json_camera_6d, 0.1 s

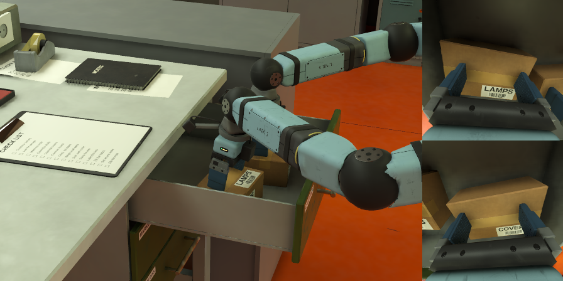R 125 1 1691, -1 89 46, 20 -45 87, 94. L 34 72 1544, -16 84 51, 42 -41 81, 94. Camera 855, 1 -89 -46
{"right": {"position": [0.125, 0.001, 1.691], "rotation": [-0.979, -0.106, 0.176, 0.205, -0.447, 0.871], "gripper": 0.094}, "left": {"position": [0.034, 0.072, 1.544], "rotation": [-0.892, -0.344, 0.293, 0.423, -0.411, 0.807], "gripper": 0.094}}

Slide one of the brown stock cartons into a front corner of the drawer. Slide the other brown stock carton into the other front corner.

{"right": {"position": [0.136, 0.012, 1.698], "rotation": [-0.973, -0.114, 0.199, 0.229, -0.443, 0.867], "gripper": 0.094}, "left": {"position": [0.046, 0.089, 1.543], "rotation": [-0.909, -0.292, 0.297, 0.400, -0.415, 0.817], "gripper": 0.094}}
